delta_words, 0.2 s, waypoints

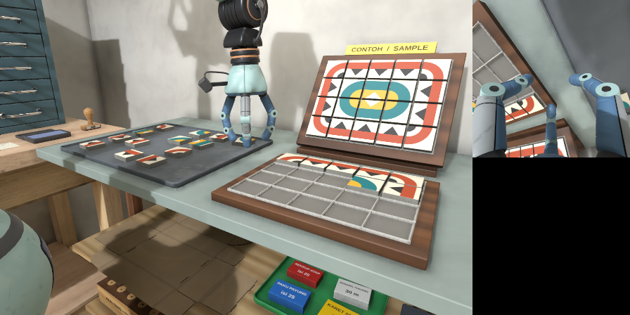R 24 158 620, 4 100 -6, 10 5 99, 65, tips 0 -41 147, 35 20 147, -35 20 147. Base. Camera 229, 0 31 95, 100 1 0

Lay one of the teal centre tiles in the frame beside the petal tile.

R left 41 away 38 tipaway 1 ccw 6 tipleft 1 open 1t500500500i500500500m500500500 B500500500
